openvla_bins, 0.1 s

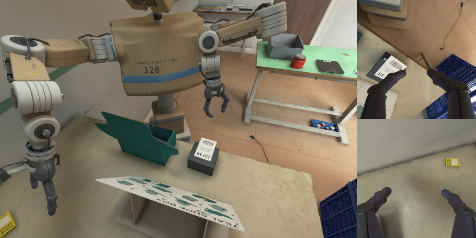R -392 224 493, -26 89 36, -78 -42 46, 101, tips 0 -59 146, 0 59 147. L 175 -30 772, 23 76 61, 90 -40 16, 42, tips 0 29 146, 0 -29 146. Base. Camera 735, -3 -71 -70

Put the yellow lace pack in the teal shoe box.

128 132 133 128 128 128 205 128 128 128 128 128 128 128 133 132 128 128 128 85 128 128 128 128 128 128 128 128 128
